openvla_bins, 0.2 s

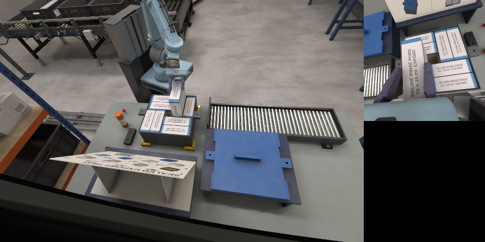R -50 -163 817, -6 100 6, -98 -7 19, 48. Base. Camera 813, -12 -58 -80

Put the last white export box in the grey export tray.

130 139 143 128 128 128 137 128 128 128
